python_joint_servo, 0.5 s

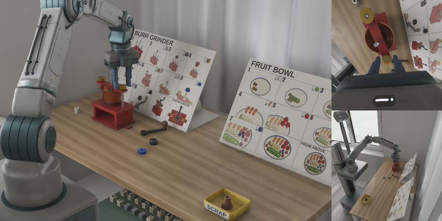R joints -34 41 -13 77 9 63 126, 599 269 162, 0 0 -100, 96 -27 0, 37. Torso joints 495. Camera -546 -1069 858, 65 64 -41, 70 -71 1
arm.servo_j([-0.598, 0.707, -0.220, 1.350, 0.158, 1.100, 2.199])
arm.gripper.move(0.037)
torso.move(0.495)

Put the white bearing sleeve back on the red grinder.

arm.servo_j([-0.593, 0.737, -0.086, 1.129, 0.059, 1.275, 1.741])
